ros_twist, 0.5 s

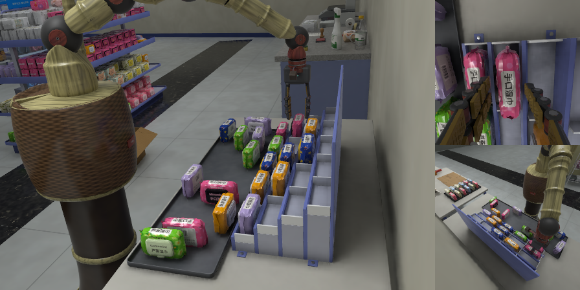R 784 243 162, 0 0 -100, 99 -14 0, 52. Base. Camera 780 -1194 678, -20 89 -40, 98 17 -10

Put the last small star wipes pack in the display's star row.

twist: {linear: {x: -0.130, y: 0.058, z: 0.081}, angular: {x: 0.00, y: -0.01, z: -0.05}}
gripper: {position: 0.052}
cmd_vel: {linear: {x: 0.000, y: 0.000}, angular: {z: 0.000}}
